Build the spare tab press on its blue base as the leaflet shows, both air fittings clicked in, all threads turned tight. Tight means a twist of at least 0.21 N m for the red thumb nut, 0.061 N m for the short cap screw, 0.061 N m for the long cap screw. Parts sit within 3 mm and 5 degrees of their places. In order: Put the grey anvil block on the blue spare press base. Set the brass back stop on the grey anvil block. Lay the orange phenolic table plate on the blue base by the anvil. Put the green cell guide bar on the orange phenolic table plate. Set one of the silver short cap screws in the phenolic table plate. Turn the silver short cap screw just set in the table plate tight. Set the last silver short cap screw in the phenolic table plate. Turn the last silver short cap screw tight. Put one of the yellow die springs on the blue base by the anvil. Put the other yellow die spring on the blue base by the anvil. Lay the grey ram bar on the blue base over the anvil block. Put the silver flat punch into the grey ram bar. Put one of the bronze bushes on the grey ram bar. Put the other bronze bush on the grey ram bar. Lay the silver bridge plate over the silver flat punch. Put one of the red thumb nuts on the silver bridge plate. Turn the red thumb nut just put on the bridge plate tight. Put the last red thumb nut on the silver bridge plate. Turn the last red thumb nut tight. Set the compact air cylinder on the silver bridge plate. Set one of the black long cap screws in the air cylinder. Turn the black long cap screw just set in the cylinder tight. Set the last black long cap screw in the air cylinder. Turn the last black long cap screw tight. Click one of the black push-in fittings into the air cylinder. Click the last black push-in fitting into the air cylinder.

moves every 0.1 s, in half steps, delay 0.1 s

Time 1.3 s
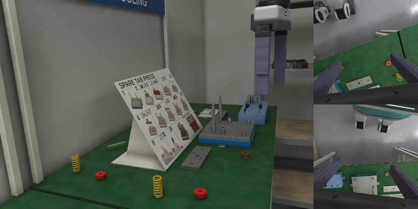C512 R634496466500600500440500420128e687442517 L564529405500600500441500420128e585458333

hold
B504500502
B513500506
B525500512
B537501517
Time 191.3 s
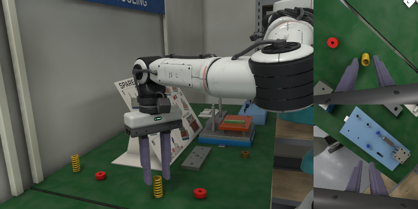C512 R627550562500600501492499600018e701492564 L495582405500600500410500456039e543513347

hold
L500500500
hold
L500500500500500500461
hold
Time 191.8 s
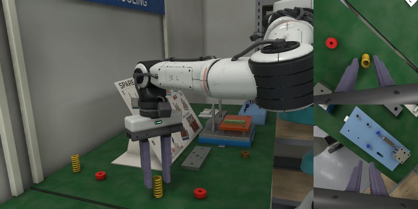C512 R627550562500600501492499600018e701492564 L495583405500600500410500456039e543513346

hold
hold
hold
hold
L500498500
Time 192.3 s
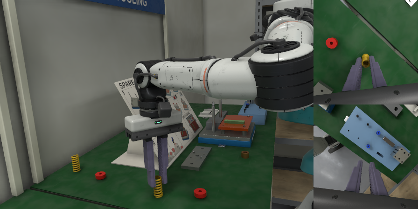C512 R627550562500600501492499600018e701492564 L495583405500600500410500456020e543513346

L502490502
L505478509
L516464530e487502508
L530454553e472498515
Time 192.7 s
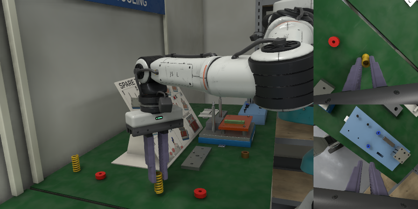C512 R627550562500600501492499600018e701492564 L496580406500600500410500456020e543513346

L545452575e452484524
L555454590e437474532
L558456598e423464547
L558458600e415452563
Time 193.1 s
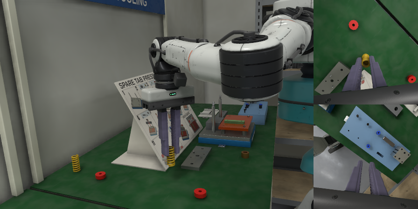C512 R627550562500600501492499600018e701492564 L506569423499600499410499456020e533510351

L558456600
L559456602
L561456602
L561456602e437418612
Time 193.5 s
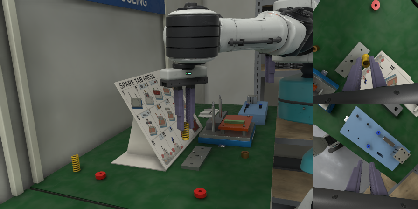C512 R627550562500600501492499600018e701492564 L519560445499600499410499456020e514497368

L559458602e452420621
L559456602e469422625
L561456602e483432625
L559456602e499436625
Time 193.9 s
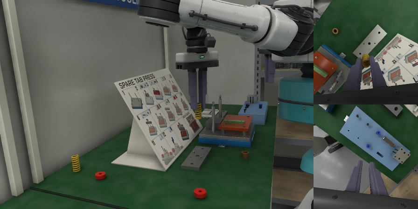C512 R627550562500600501492499600018e701492564 L532550466499600499410498456020e503479395

L559458602e510444620
L559462602e520454616
L551478589e520472596
L540496568e519484572
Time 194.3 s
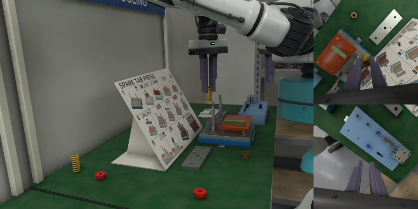C512 R627550562500600501492499600018e701492564 L544542488499600499410499456020e505467422

L523508542
L508512519502502498500
hold
hold
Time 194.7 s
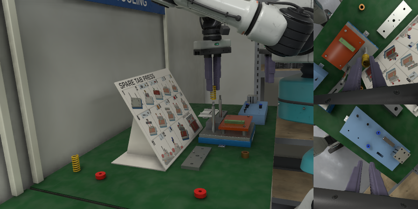C512 R627550562500600501492499600018e701492564 L548544495500600499410500457020e508465433

L500500500
hold
hold
L500506500500498500500
L502516500
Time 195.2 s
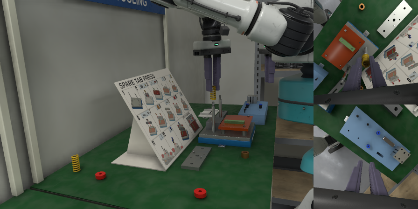C512 R627550562500600501492499600018e701492564 L548544495500600500410500457020e507465433

L502536500
L500554500
L500562500
L500564500
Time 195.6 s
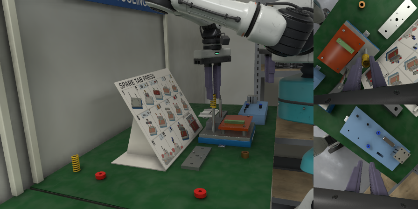C512 R627550562500600501492499600018e701492564 L548553495500600500410500456020e506469435

L500564500502500502500e498520516
L500564500
L500562500
L500558500
